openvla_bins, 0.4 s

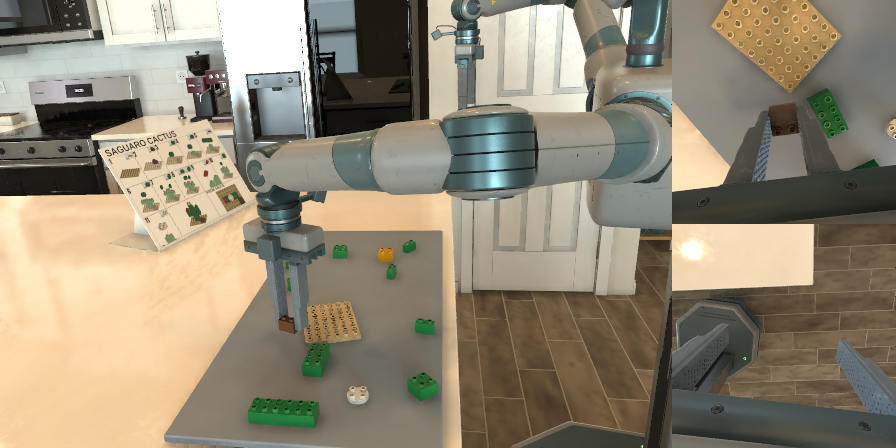R 375 -346 1607, 7 94 34, 36 -35 87, 128. L -74 157 931, 7 94 34, 83 13 -54, 30. Base. Camera 537, -7 -94 -35

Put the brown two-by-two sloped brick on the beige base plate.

128 128 128 128 128 128 255 164 111 185 122 57 101 0 128 128 128
